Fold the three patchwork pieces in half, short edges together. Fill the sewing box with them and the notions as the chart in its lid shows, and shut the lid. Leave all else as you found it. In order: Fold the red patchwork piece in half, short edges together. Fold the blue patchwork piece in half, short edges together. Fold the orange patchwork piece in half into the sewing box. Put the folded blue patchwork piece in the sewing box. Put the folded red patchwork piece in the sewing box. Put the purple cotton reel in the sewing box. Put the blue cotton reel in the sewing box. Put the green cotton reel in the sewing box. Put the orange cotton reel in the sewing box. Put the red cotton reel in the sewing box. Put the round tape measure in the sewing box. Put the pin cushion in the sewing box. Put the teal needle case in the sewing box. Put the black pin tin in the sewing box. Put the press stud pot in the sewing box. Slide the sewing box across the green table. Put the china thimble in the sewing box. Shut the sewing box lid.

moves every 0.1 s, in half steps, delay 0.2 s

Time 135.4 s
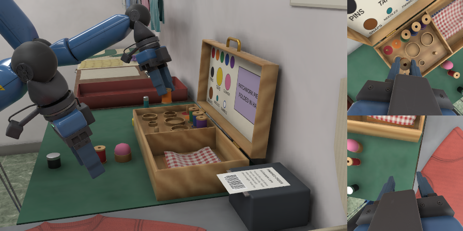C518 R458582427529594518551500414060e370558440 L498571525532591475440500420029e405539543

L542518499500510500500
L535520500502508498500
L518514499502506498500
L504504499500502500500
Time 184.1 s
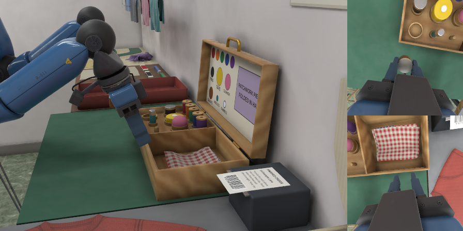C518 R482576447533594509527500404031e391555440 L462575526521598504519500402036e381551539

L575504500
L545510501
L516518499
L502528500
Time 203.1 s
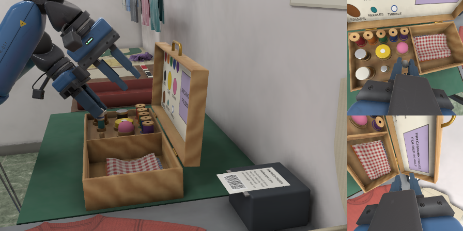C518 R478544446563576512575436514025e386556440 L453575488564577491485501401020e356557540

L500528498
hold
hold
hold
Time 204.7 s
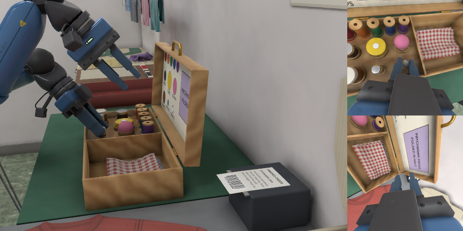C518 R478544446563576512575436514025e386556440 L453586487564576490484500401020e354557542

hold
L500502500
hold
hold
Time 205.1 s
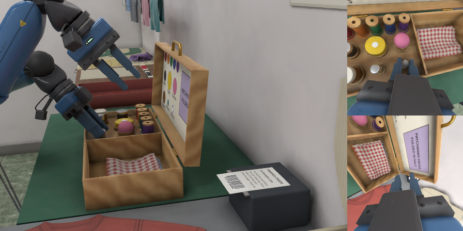C518 R478544446563576512575436514025e386556440 L453587487564576490484500401020e354557542

L500500500500500500513
hold
hold
hold
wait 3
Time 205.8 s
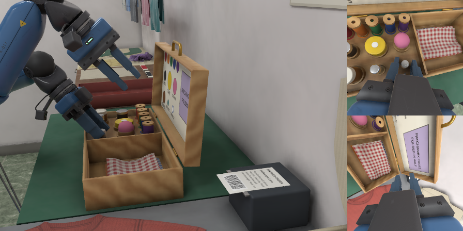C518 R478544446563576512575436514025e386556440 L453587487564576490484500401033e354557542

hold
R500494500 L500494500
R500482500e500482500 L500480500e500482500
R500466500e498464500 L500466500e500464500
R498456500e500456500 L500456500e500456500
R498454500e502458500 L498454500e500458500
R500460500e498460500 L498460500e500458500
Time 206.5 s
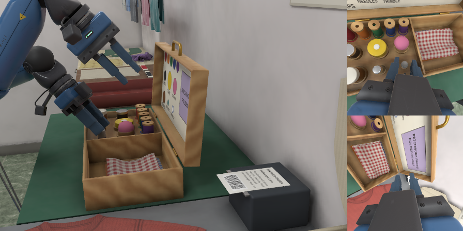C518 R479538446563576512575436514025e386550440 L453582487564576490484500401033e354551542

R500474500e494470501 L500476500e498468500
hold
L500498500
hold
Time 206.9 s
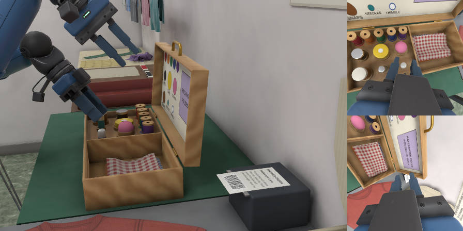C518 R478531446563576512575436514025e385543440 L453575487564576490484500401033e354545542

hold
hold
R513490528498500500497 L488484538
R528482558498500502500 L478470577
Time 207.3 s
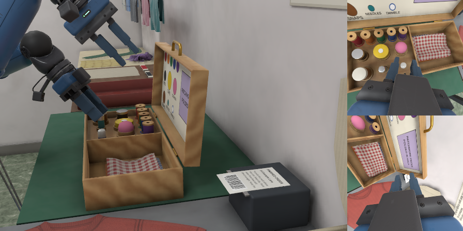C518 R478531446563577512575436514025e386544440 L453575487564576490484500401033e354545542

R535480577499498504500 L477472593
R538480581499498504500 L479480595500502502500
R542480582499500506500 L483484592
R544482582499500506500 L487486589500502502500
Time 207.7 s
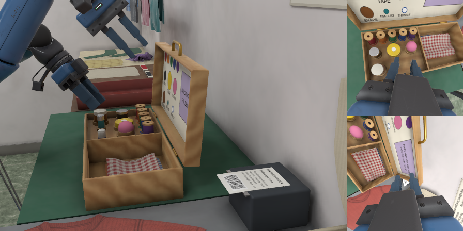C518 R485528458562578512576437515022e397541445 L449569503563577490484500401033e343545549

R544484580499500506500 L488490589501504504500
R541486576499500508500 L489492593501506506500
R535492563499500508500 L492496597501506506500
R527500550499500506500 L496498598503504506500
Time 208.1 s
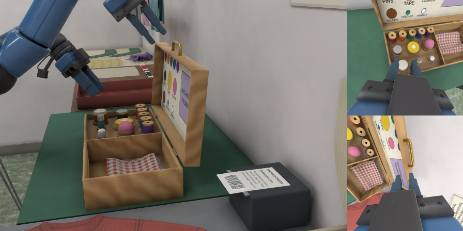C518 R494524476557581510580442516022e410534454 L446567523561578488481500402033e335544549

R520510535499500506500 L502500595503504506500
R514520524499500506500 L507498592503504506500
R512526514499498506500 L505500578503504504500
R513528508499498508500 L500502561
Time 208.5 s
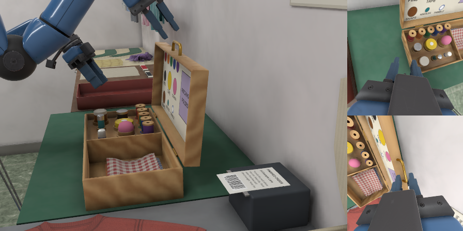C518 R500525487553585509583447516022e415530459 L445566545557581486476499403033e337544544

R511524504 L497500541500500502500
R508518501501500504500 L496500523
R504510499 L498500511
hold
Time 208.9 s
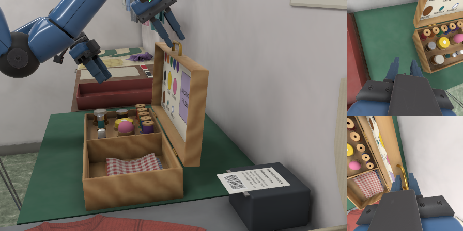C518 R502531488548587509585451517022e416530459 L445566557555582485475499403033e340545543

hold
hold
R500500500500500500478
hold
hold
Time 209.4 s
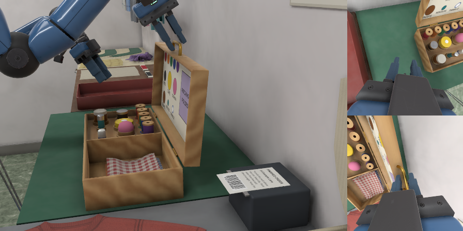C518 R503532488548587509586451517022e416530459 L445567557555582485475499403033e340545543

hold
hold
hold
hold
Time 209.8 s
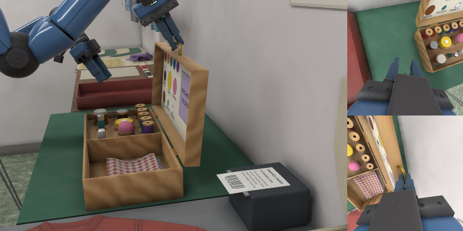C518 R503532488548587509586451517008e416530459 L445567557555582485475499403033e340545543

hold
R494498499
R488496498
R481496497500498498500
R477494496
R471494495500500498500
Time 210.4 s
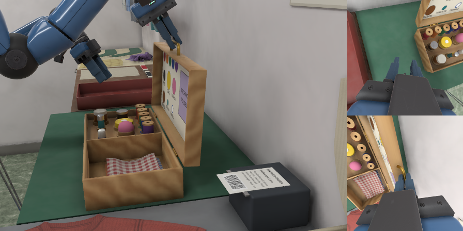C518 R501532488548587510585451517008e415531458 L445567557555582485475499403033e340545543

R469496495499500496500
R463496494499500496500
R456498493499498496500
R452500492499498496500
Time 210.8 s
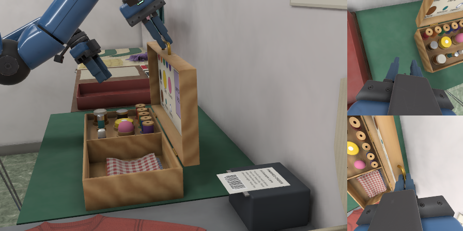C518 R494531486551586510584448517008e409534457 L445567557555582485475499403033e340545543

R450502492501500496500
R448506492501500496500
R444510491499500496500
R440514492499498496500
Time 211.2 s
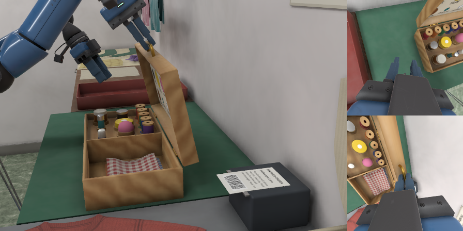C518 R483532484554583510582445516008e400539454 L445567557555582485475499403033e340545543

R440518492501498496500
R440524492501498496500
R440528492501500496500
R440534492501500496500
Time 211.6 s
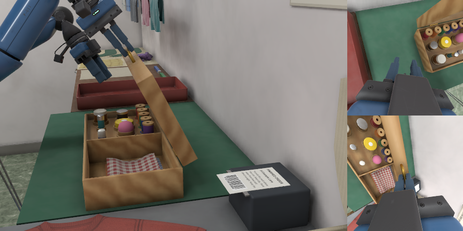C518 R470536482558581511579441516008e385543448 L445567557555582485475499403033e340545543

R442538493
R444542493501500496500
R446546495503500493500
R451550496503498493500
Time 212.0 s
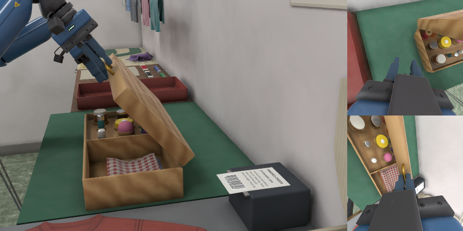C518 R458544479561579511577438516008e368545439 L445567557555582485475499403033e340545543

R455552495503498495500
R459552497503500495500
R463554498501500494500
R469554499503500493500
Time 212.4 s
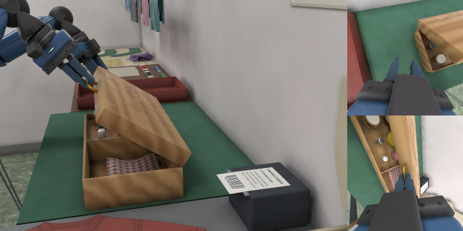C518 R448554477564575512574434515008e351542426 L445566557555582485475500403033e340545543

R472554501503500495500
R478552502503500495500
R482548503503500495500
R484544503503500495500
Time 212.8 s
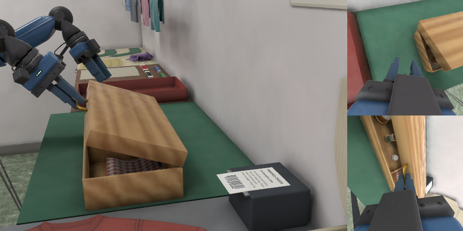C518 R442566476568572512570431515008e343538416 L445566557555582485475500403033e340545543

R488542504503500495500
R490538504503498495500
R493534505
R495528505504500497500
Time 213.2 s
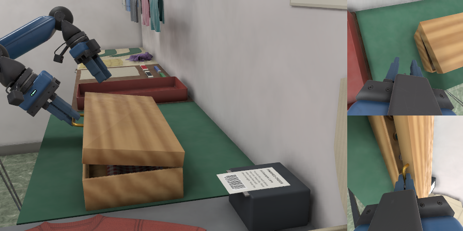C518 R439575475571569513567427515008e341536411 L445566557555582485475500403033e340545543

R497524505
R497518505502500500500
R499512506502500500500
R499508506502500500500
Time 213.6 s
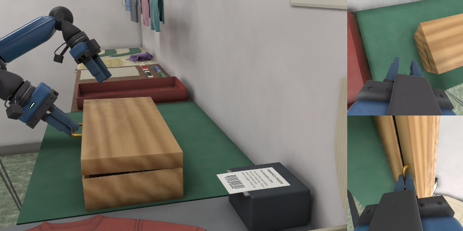C518 R438581475573567514566426514008e341535409 L445567557555582485475500403033e340545543

hold
hold
hold
R507498507
R513498508
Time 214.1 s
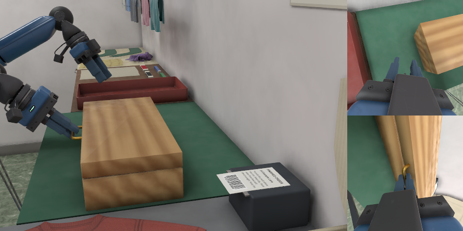C518 R438582475573567513565426514008e341535409 L445567557555582485475500403033e340545543

R524498510
R532498511
R536500510
R540500510
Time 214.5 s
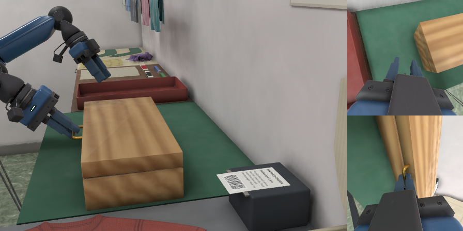C518 R440582476572568514566426514008e341536412 L444566557556582485475500403033e340545543

R540500508
R540500508
R540500508
R542500507
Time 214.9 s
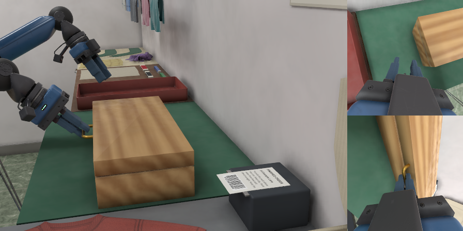C518 R446582477572568514566426514008e343538418 L445566557555582485475500403033e340545543

R542500507
R542498507
R538498508
R534498507
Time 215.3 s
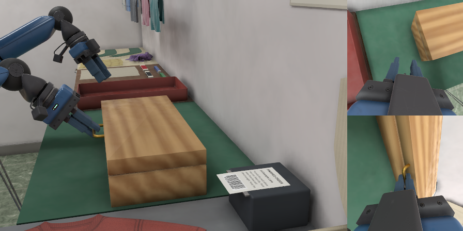C518 R452582478572568514566426514008e346540423 L445566557555582485475500403033e340545543

R529500505
R527500506
R523500504
hold
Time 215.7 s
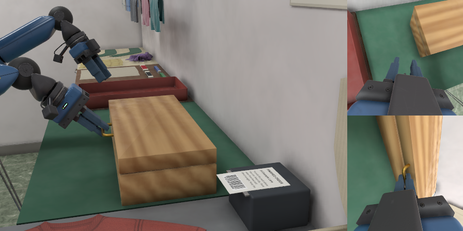C518 R457582479572568514566426514008e349542426 L445566557555582485475500403033e340545543

R511498502
hold
hold
R515498504
R521498505
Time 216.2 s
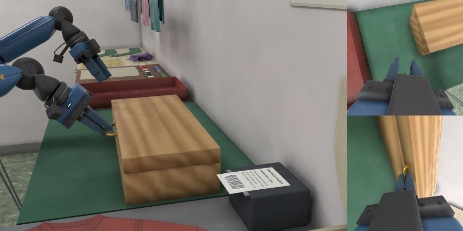C518 R458582479572568514566426514008e350542426 L445566557555582485475500403033e340545543

R527498506
R534500507
R536500508
R536500508
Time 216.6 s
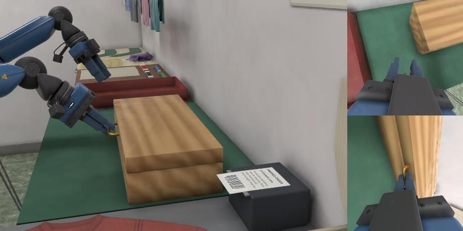C518 R461582480572568514566426514008e352543428 L444566557556582485475500403033e340545543

R538498508
R537498506
R536498506
R536498506
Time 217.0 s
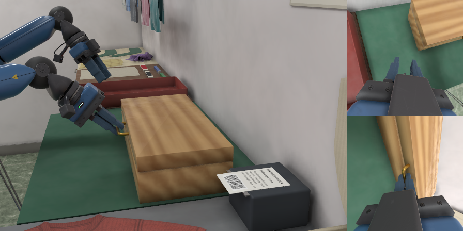C518 R466582481572568514566426514008e356544432 L445566557555582485475500403033e340545543

R534498507
R532498507
R529498505
R527498506
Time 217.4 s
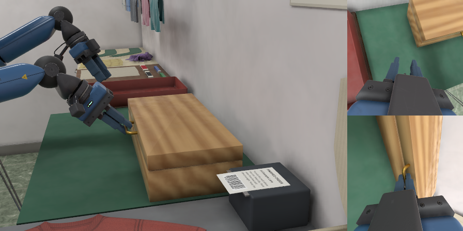C518 R471582482572568514566426514008e360544434 L445566557555582485475500403033e340545543

hold
hold
R508498501
R504498501
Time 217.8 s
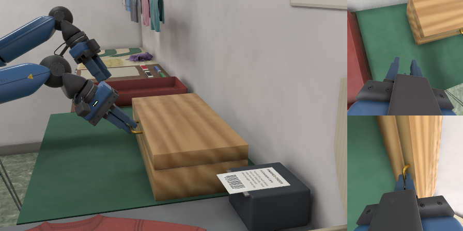C518 R473582483572568514566426514008e361545435 L445566557555582485475500403033e340545543

hold
R504498499
hold
hold
R504498501502500500514
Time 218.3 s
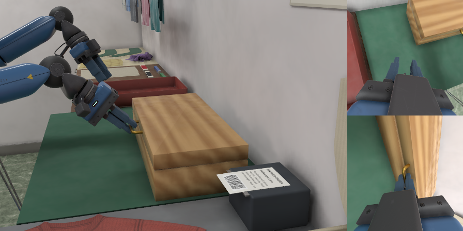C518 R473582483573567514566426514008e361545435 L445567557555582485475499403033e340545543

hold
hold
hold
hold
hold
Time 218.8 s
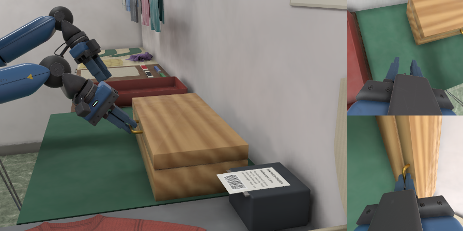C518 R473582483573567515566426514014e361545435 L445566557555582485475499403033e340545543

hold
R500500498
hold
hold
hold
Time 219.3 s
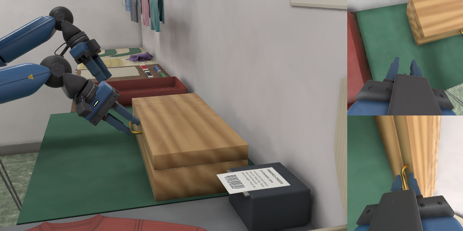C518 R474582483573567515566426513022e361545435 L445567557555582485475499403033e340545543

R486486498500500500503 L500498500500500500512
R471474495500502500511 L500498500500500500526
R462466488502504502500
R459462483505508505522 L498500500500500500536
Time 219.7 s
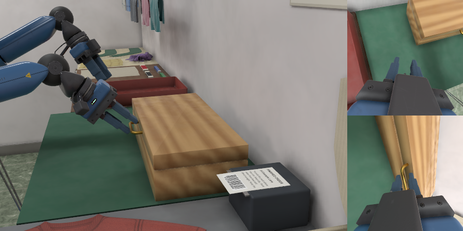C518 R470579482573567514566426513022e359544434 L445566557555582485475499403033e340545543

R462466476510514511500
R469472471515518516521 L500500500500500500520
R477474469517520517500
R479476469517522515512 L500500500500500500507
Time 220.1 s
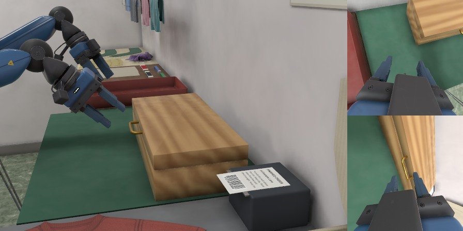C518 R462572477569571513572431501055e353543431 L445566557555582485475499403077e340545543

R478476465517522515500
R478474463517522515513 L500498500500500500506
R481470461516524513500
R483470458516524512514 L500500500500500500504
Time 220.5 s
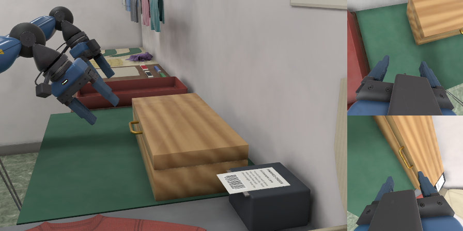C518 R457566469562578512578441480080e351543432 L445566557555582485475499403090e340545543

R487472456516524512500
R489474457514524512500
R493482473509514507500
hold
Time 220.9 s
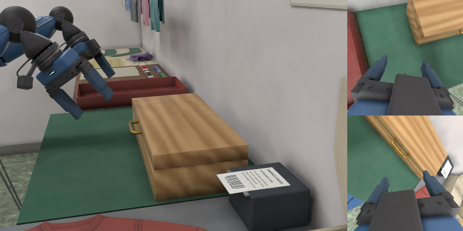C518 R454560460557582511577452459094e349543434 L445566557555582485475499403094e340545543

hold
hold
hold
hold
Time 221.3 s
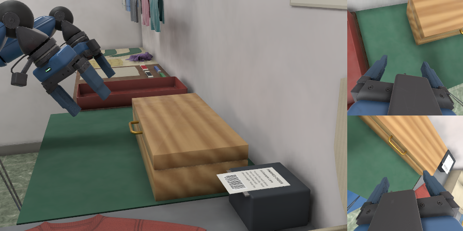C518 R454559459556582511577453457094e349543435 L445567557555582485475499403094e340545543

hold
hold
hold
hold
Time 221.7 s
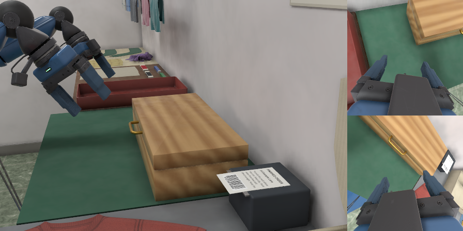C518 R454559459556582511577453457094e349543435 L445567557555582485475499403094e340545543

hold
hold
hold
hold
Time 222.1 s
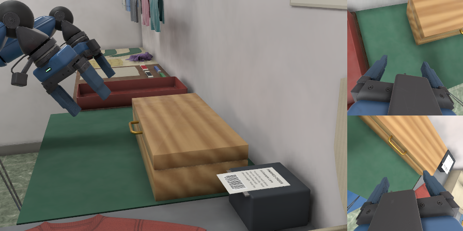C518 R454559459556582511577453457094e349543435 L445567557555582485475499403094e340545543

done
